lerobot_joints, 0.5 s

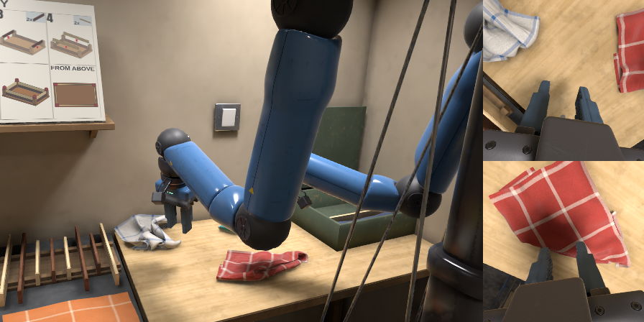R joints -43 8 97 0 -102 3, 382 70 88, 4 4 -100, 64 -77 -1, 33. L joints 13 4 106 10 -102 -65, 486 266 118, 17 -14 -98, -81 -58 -6, 36. Torso joints 755. Base. Camera -424 577 549, 85 -45 -26, -45 -89 5
{"right_j1.pos": -43.3, "right_j2.pos": 8.0, "right_j3.pos": 96.7, "right_j4.pos": 0.3, "right_j5.pos": -101.6, "right_j6.pos": 3.4, "right_grip.pos": 35, "left_j1.pos": 12.5, "left_j2.pos": 4.5, "left_j3.pos": 105.7, "left_j4.pos": 10.2, "left_j5.pos": -101.9, "left_j6.pos": -64.7, "left_grip.pos": 38, "t1.pos": 755.3, "forward.pos": 0.0, "left.pos": 0.0, "turn_left.pos": 0.0}

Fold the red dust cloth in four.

{"right_j1.pos": -34.3, "right_j2.pos": 1.0, "right_j3.pos": 104.4, "right_j4.pos": 3.3, "right_j5.pos": -101.8, "right_j6.pos": -15.4, "right_grip.pos": 35, "left_j1.pos": 7.6, "left_j2.pos": 5.7, "left_j3.pos": 102.3, "left_j4.pos": 9.6, "left_j5.pos": -102.0, "left_j6.pos": -79.2, "left_grip.pos": 38, "t1.pos": 755.3, "forward.pos": 0.0, "left.pos": 0.1, "turn_left.pos": 0.0}
